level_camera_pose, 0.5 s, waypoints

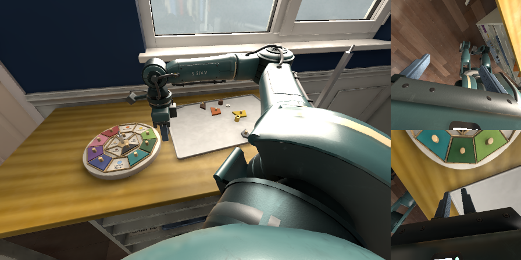R -103 344 385, -1 100 0, -14 0 99, 24. L -386 25 -179, 0 100 0, 61 0 79, 110. Base. Head -52 40. Camera 448, 0 64 77, 100 0 0
R474586346499600500486500599024 L403506205500600500561500579110 B500500500 E500500

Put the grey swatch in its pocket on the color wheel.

R522586362499600500486500599024
